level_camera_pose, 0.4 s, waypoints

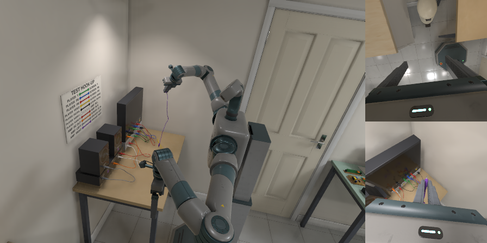R -52 583 1603, -30 76 58, 89 0 46, 10. L -9 803 716, 0 100 0, 16 0 99, 128. Base. Camera 1918, 6 46 89, 99 -13 0
R487646651470576558589500546010 L498701429500600500516500599128 B500500500

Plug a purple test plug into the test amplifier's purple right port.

R487645651469576558588500547000
